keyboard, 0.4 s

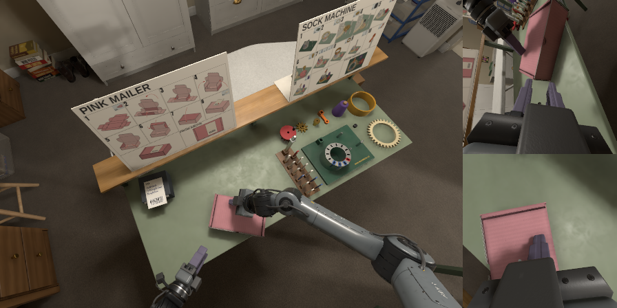R 7 862 138, -48 86 16, 19 -7 98, 0. L -103 841 -46, 44 46 77, -4 87 -50, 29. Base. Head 0 68. Camera 944, 0 93 37, 100 0 0

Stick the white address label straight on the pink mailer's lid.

R> d1 f2 L> a91 r24 w4 i6 q10 j1
